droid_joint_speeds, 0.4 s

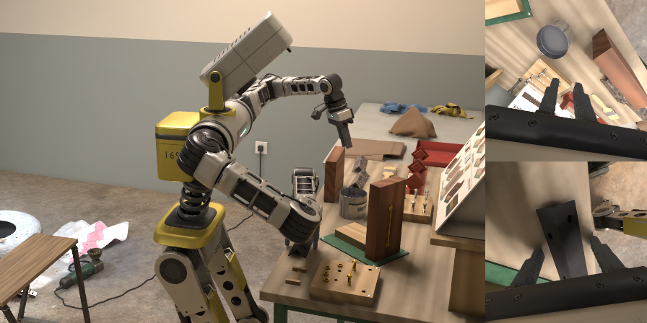R joints 62 11 -92 110 62 -93 13, 284 27 837, 0 0 -100, -100 7 0, 74. L joints 110 86 -96 123 89 -87 -117, 386 362 1051, 30 -1 -95, -43 89 -14, 24. Torso joints 426. Base. Camera 477 -1584 1667, -21 92 -33, 97 22 0

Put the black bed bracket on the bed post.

[-0.02, 0.00, -0.02, -0.02, -0.02, 0.02, -0.01, 0.33, 0.00, 0.00, 0.00, 0.00, 0.00, 0.00, 0.00, 0.78, 0.000, 0.000, 0.000, 0.000]
